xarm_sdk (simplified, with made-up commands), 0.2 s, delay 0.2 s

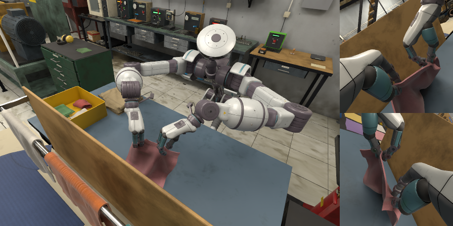R 911 15 190, 5 4 -100, 67 74 6, 0, tips 22 52 151, 32 70 155, 6 68 153. L 894 158 225, 29 -12 -95, -87 38 -31, 0, tips 22 -50 152, 31 -69 154, 6 -64 153. Base. Camera 1312 462 825, -65 -45 -61, -60 80 5
right.set_servo_cartesian([911.1, 15.4, 190.0, 176.3, 0.4, 137.4])
right.set_gripper_position(0)
right.move_thumb(22.5, 51.6, 151.3)
right.move_index(31.7, 70.5, 154.8)
right.move_middle(5.8, 67.8, 152.7)
left.set_servo_cartesian([893.8, 158.0, 225.0, -161.7, 0.2, -113.8])
left.set_gripper_position(0)
left.move_thumb(22.5, -49.5, 152.0)
left.move_index(30.7, -68.9, 154.2)
left.move_middle(5.8, -64.1, 152.8)
base.move(0.0, 0.0, 0.0)

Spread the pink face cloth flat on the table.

right.set_servo_cartesian([846.0, 14.8, 140.2, 176.7, 0.0, 137.7])
right.move_thumb(24.6, 74.4, 141.2)
right.move_index(29.4, 50.8, 146.6)
right.move_middle(6.8, 62.4, 150.4)
left.set_servo_cartesian([813.3, 158.6, 168.6, -158.3, -0.3, -113.9])
left.set_gripper_position(4)
left.move_thumb(24.7, -74.8, 140.9)
left.move_index(29.1, -50.1, 146.2)
left.move_middle(6.2, -59.1, 150.4)
base.move(0.1, -0.1, 0.0)
